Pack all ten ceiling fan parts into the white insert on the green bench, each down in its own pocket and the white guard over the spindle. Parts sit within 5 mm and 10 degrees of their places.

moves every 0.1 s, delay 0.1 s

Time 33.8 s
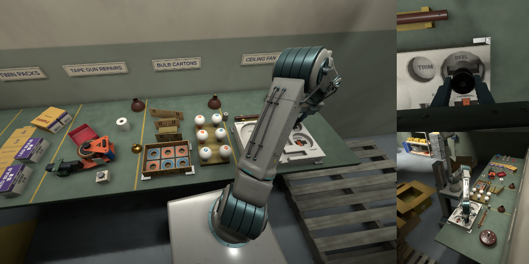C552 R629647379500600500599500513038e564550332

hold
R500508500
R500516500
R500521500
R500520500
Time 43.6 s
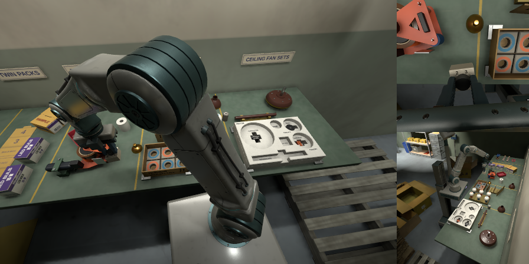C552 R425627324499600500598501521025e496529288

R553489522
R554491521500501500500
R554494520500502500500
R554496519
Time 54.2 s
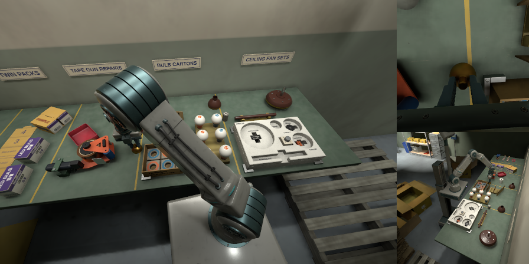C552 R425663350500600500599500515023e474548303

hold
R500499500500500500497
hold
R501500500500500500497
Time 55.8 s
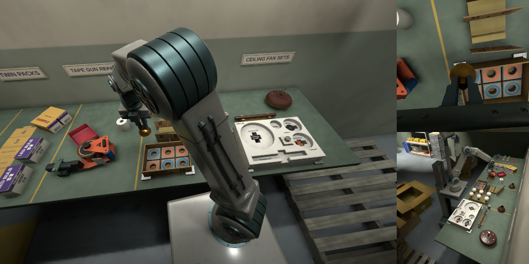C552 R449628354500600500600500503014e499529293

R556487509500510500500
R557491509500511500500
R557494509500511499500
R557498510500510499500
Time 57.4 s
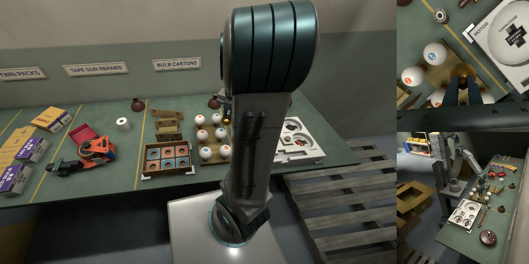C552 R541629369500600500586500448014e524523295

R557508509500511500500
R557508510500510499500
R557508510501510499500
R557507510501510500500
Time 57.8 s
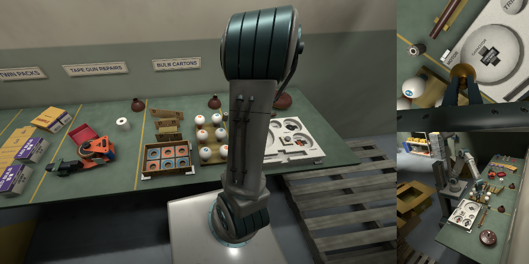C552 R567633374500600500576500435014e528528310

R557507509500509500500
R557507509500507500500
R557508509500506499500
R554508509500504499500
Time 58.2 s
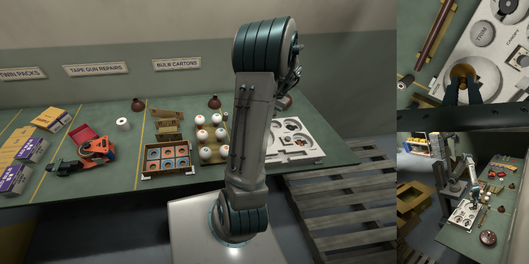C552 R591636378500600500568500427014e537535322

R549509508501503500500
R537512506
R522516503
R509515502500500499500
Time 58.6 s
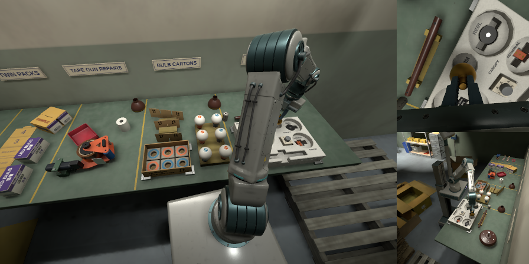C552 R607641380499600500566501425014e546542331

R502508501
hold
hold
hold
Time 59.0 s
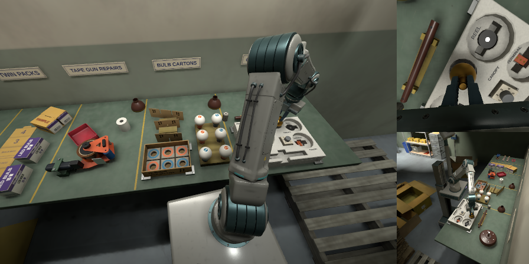C552 R608643380500600500566500425014e547543332

R501506500
R501512500
R501516501e500508509
R500515501
R499515500
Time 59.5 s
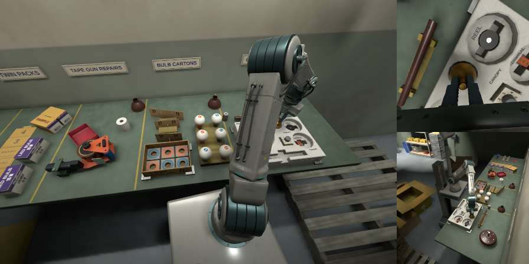C552 R608648380500600500566500425014e547545333

R500513499
R501508500
R500503500
hold
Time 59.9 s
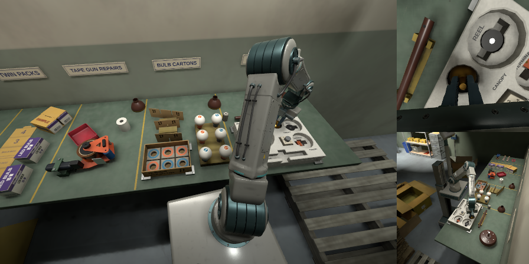C552 R608652380500600500566500425015e548547336

hold
R500501500500500500514
hold
R500501500
hold
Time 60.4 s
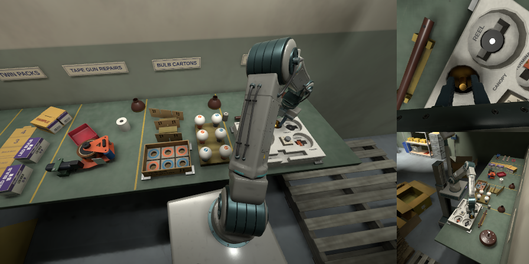C552 R608653380500600500566500425028e548547336

R499495500
R499486500
R496477503500501500500
R489473507500503500500
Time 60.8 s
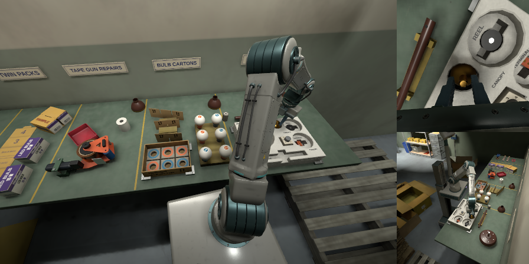C552 R607648381500600500566500425028e546545334

R479478513500508500500
R469488519500514500500
R464499523500518500500
R462506524499520500500
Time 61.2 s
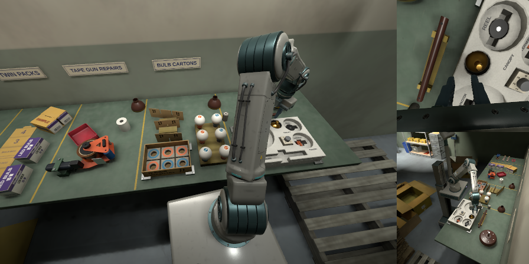C552 R596642388500600500552500414028e538544333

R463509523499520500511
R463511523500520500500
R464512523500519500500
R466513522500517500500
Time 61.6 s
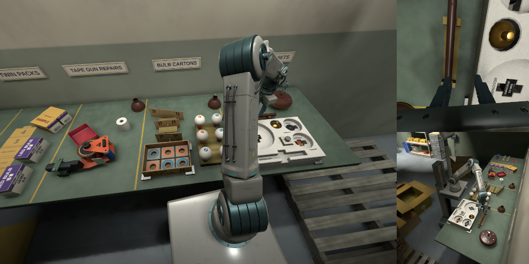C552 R581646397501600500525499403039e529548338

R473515518500513501500
R483519511501507501500
R492517505501503500500
hold
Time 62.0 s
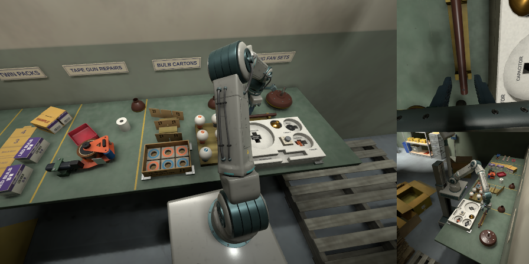C552 R573653402500600500513500401039e524553341

R499502500500500500500
hold
hold
R507501501e502504504
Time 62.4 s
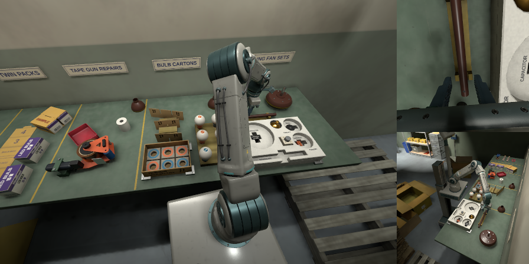C552 R572654402500600500513500401039e524553342

R516502502500500500494e507507507
R529505504
R536507505500500500497
R540509505
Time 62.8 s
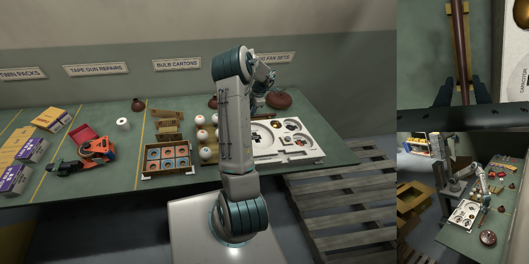C552 R583656404500600500513500401030e530557346

R537512504
R526516503
R514518502
R505516501
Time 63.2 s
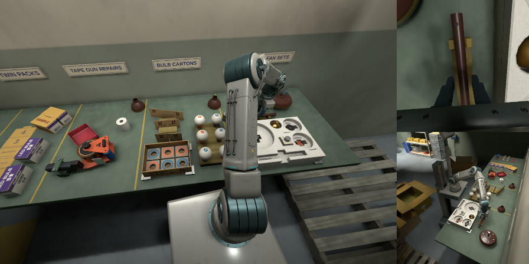C552 R594662405500600500513500401030e538563350

R501511500500500500494
R500507500
R500503500500500500494
R500501500
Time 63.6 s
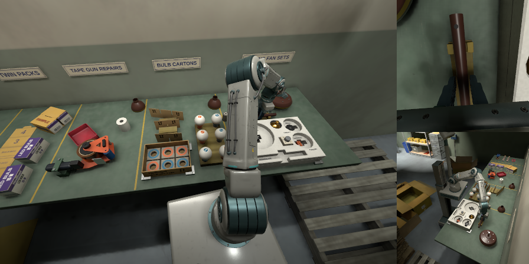C552 R594665405500600500513500401018e539565351

R500500500500500500494
hold
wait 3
R500492500
R500482500
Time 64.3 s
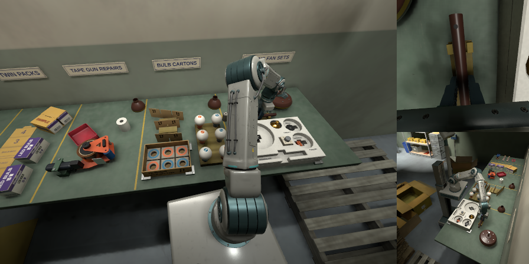C552 R594665405500600499513499401018e539565351

R500469496
R501461489
R502459478e492472479
R503463466e492469475
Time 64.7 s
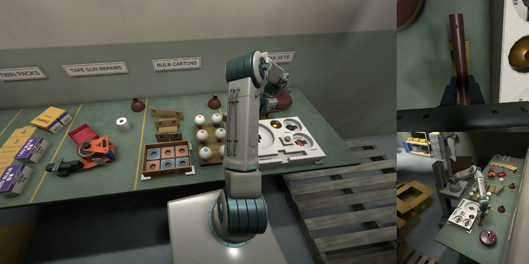C552 R595652403500600500513500401018e537556344

R504472456e494468472
R506480451500500500500e496469470
R506489448e498472471
R506493447e500475471
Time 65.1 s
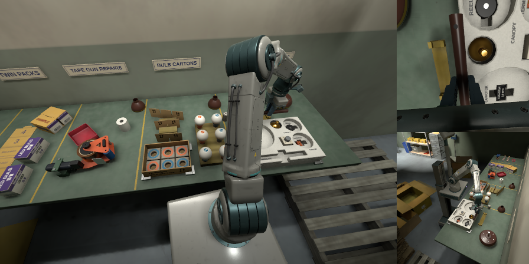C552 R597642384500600500513500401018e535543332

R505496446e501477471
R505498446e503480471
R506499446e504481472
R506500446e505483472
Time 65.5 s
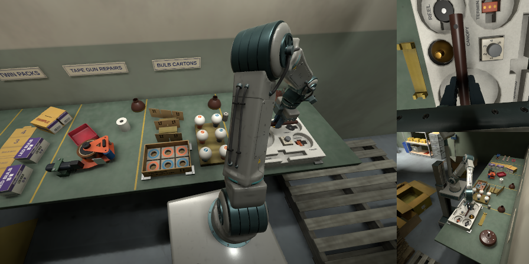C552 R599640365500600500513500401018e536536323

R506500447
R505501449
R504507457
R503515467
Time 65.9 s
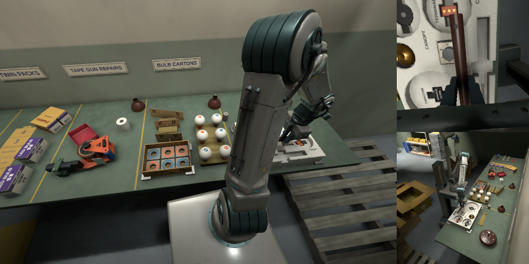C552 R601641343500600500513500401018e538529311

R502520481
R501520491
R501512498
hold
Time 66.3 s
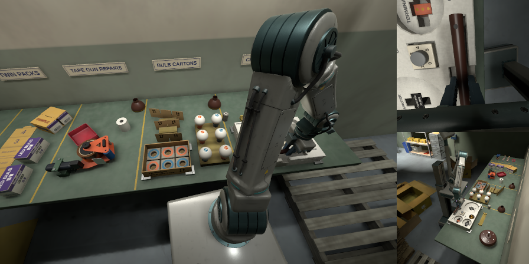C552 R602649333500600500513500401018e542530312

R500500500
hold
R500501500
R499505500499500500500
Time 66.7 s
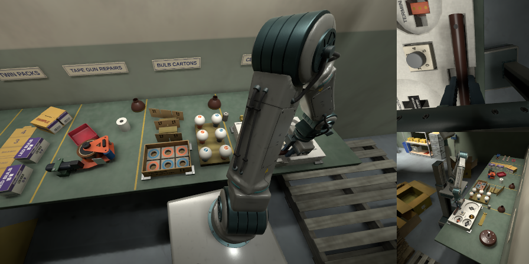C552 R602649333500600500513500401018e542530312

R499511499
R499515500499500501500
R500515500
R500514500
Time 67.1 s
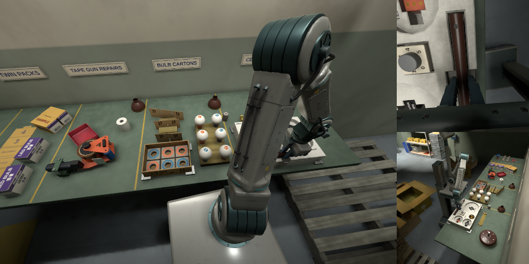C552 R602655333499600498513498401018e544532316

R500512499
R500507500
R500502500
hold
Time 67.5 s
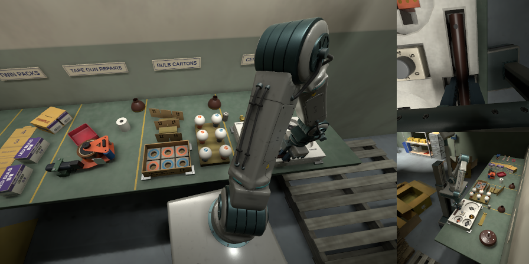C552 R602658333500600498513499401018e546534318

hold
R500501500500500500510
R500501500500500500509
hold
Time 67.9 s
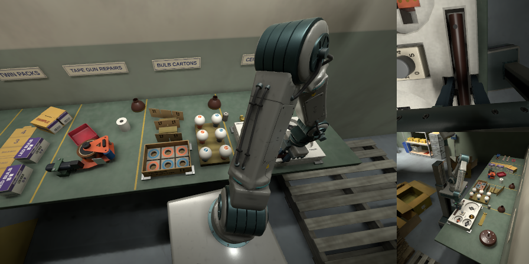C552 R602658333500600499513499401027e546534318

hold
R500498500
R500491500
R499482501
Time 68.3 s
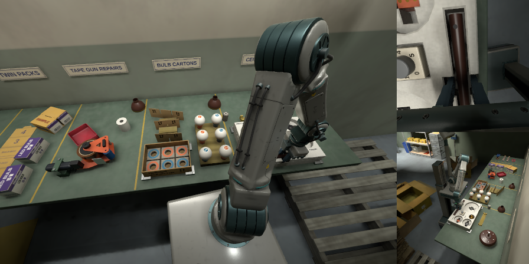C552 R602658333500600498513498401027e546534318

R498473502
R495469506
R488473518500499500500
R480481529499497500500
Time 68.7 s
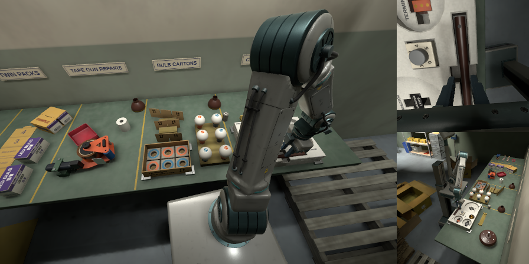C552 R601647335500600499513499401027e541529312

R473489539499494500500e480501504
R469495544500491500523e481504509
R468499546501488500500e483506512
R468500546501486500500
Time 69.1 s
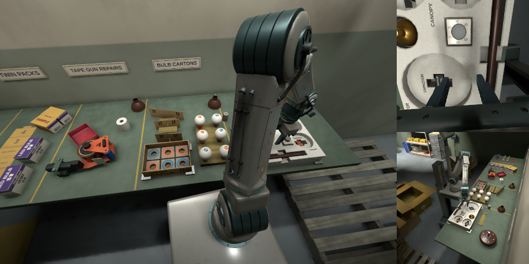C552 R588643354500600498525498403050e532530313

R468500546500485500500
R468500546500485500500
R468500546501485501500
R468500546501485501500
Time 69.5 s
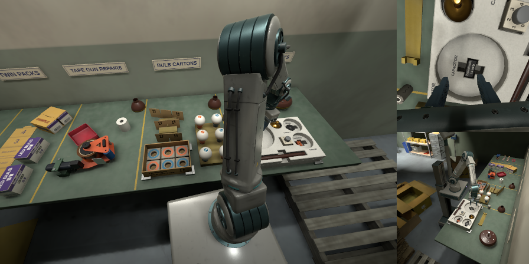C552 R574643373500600499545498411050e526534319

R468499546501485500500
R468500546501485500500
R468500545501486500500
R469500545500486500500
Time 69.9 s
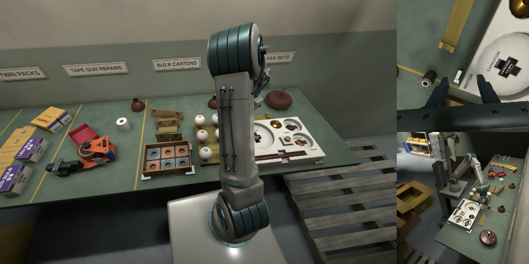C552 R563643389501600499561499421050e523537325

R468499546500485500500
R468500546501485501500
R468500546501485501500e491523523
R469500546501486501500
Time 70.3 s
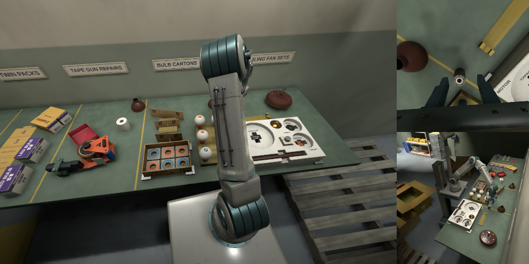C552 R547643411500600499578499437050e518548336

R468500547501487500500
R469500545501489500500
R473501540501493500500
R477504533500496500500
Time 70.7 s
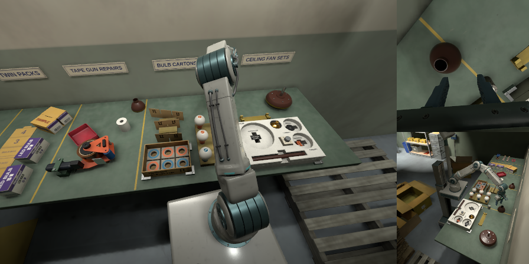C552 R535643429500600500587500450050e516560346

R486510522
R492515512
R497511504501500501500
hold
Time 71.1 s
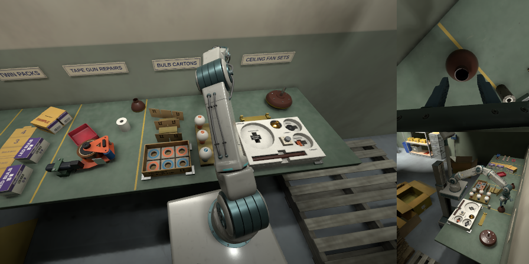C552 R530647435500600499587499452050e516567350

hold
R500500500
R500501500500500500497
R500506500500500500496
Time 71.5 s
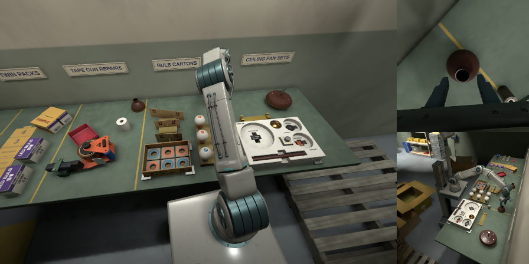C552 R530648435500600500588500452050e516567350

R500511500500500500497
R500516500
R500516500
R500514500
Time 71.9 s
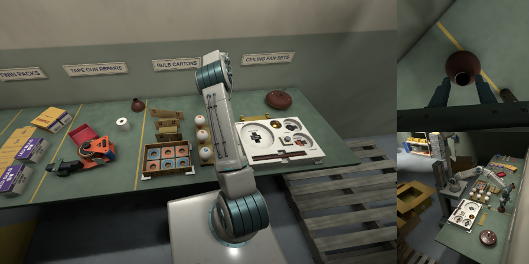C552 R530653435500600500588500452044e516569351

R500510500500500500497
R500506500500500500496
R501503500500500500497
hold
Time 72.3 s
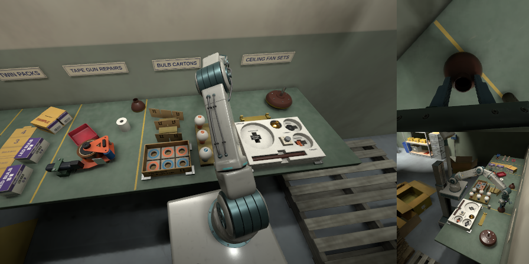C552 R530656435500600500588500452038e516570352

R500500500500500500497
hold
R500500500500500500497
R500500500
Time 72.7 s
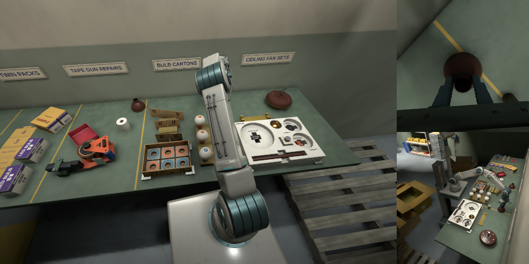C552 R530657435500600500588500452032e516571352

R500500500500500500497
hold
R500498500
R500490500
R502480499
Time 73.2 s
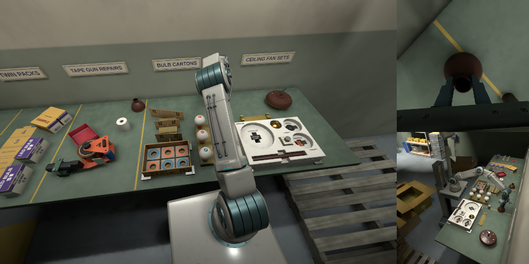C552 R530656435500600500588500452031e516571352

R507468495
R514461489500499500500
R524460480e505471481
R534466472500499500500
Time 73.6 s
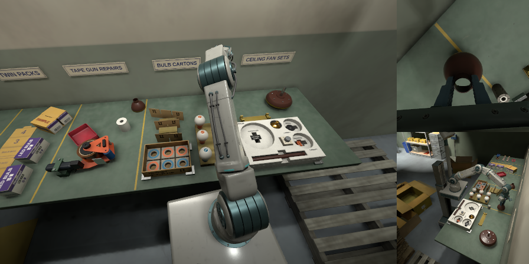C552 R536641431500600500588500452031e518561347

R540476468500498500500
R544483466
R545489465500498500500
R544492464500498500500
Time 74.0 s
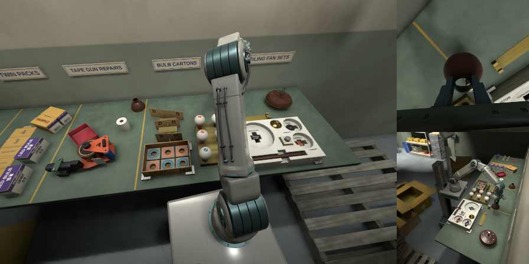C552 R553633417500600501589501455031e524548338

R545495464499497499500
R546497464499497499500
R546498464
R546498463500498500500
